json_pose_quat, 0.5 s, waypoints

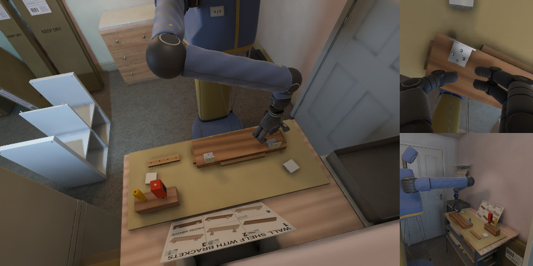R 677 61 98, 1 1 -100, 31 -95 -1, 31, tips 0 -28 158, 15 25 160, -15 25 160. Camera 1126 -333 914, -57 7 -82, 22 97 -7
{"arm": {"position": [0.677, 0.061, 0.098], "rotation": [0.004, -0.987, -0.158, -0.003], "gripper": 0.031, "thumb": [0.000, -0.028, 0.158], "index": [0.015, 0.025, 0.160], "middle": [-0.015, 0.025, 0.160]}}

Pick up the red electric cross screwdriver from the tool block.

{"arm": {"position": [0.672, 0.048, 0.119], "rotation": [0.003, -0.987, -0.158, -0.001], "gripper": 0.030, "thumb": [0.000, -0.027, 0.158], "index": [0.015, 0.026, 0.160]}}
